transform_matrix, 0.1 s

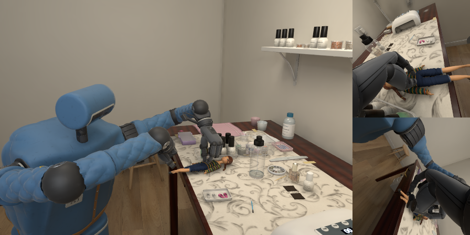R 483 203 57, 16 44 -88, -75 64 18, 0, tips 17 35 108, 25 56 109, 6 45 64, -13 42 57. L 557 345 37, -7 -20 -98, -97 25 1, 0, tips 16 -35 123, 24 -57 123, 6 -44 74, -13 -41 66. Camera 1024 -525 502, -56 78 -28, 82 58 -1
right matrix: -0.640 -0.751 0.165 0.483 -0.631 0.636 0.444 0.203 -0.438 0.180 -0.881 0.057; gripper: 0.000; thumb: 0.017 0.035 0.108; index: 0.025 0.056 0.109; middle: 0.006 0.045 0.064; ring: -0.013 0.042 0.057
left matrix: -0.242 -0.968 -0.067 0.557 -0.947 0.250 -0.200 0.345 0.211 0.015 -0.977 0.037; gripper: 0.000; thumb: 0.016 -0.035 0.123; index: 0.024 -0.057 0.123; middle: 0.006 -0.044 0.074; ring: -0.013 -0.041 0.066

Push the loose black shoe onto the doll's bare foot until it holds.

right matrix: -0.640 -0.751 0.164 0.483 -0.632 0.636 0.444 0.204 -0.438 0.180 -0.881 0.056; thumb: 0.019 0.044 0.103; index: 0.024 0.048 0.104; middle: 0.006 0.044 0.064; ring: -0.013 0.041 0.057
left matrix: -0.241 -0.968 -0.072 0.557 -0.948 0.250 -0.198 0.345 0.210 0.020 -0.978 0.032; thumb: 0.017 -0.035 0.124; index: 0.024 -0.059 0.124; ring: -0.013 -0.041 0.065
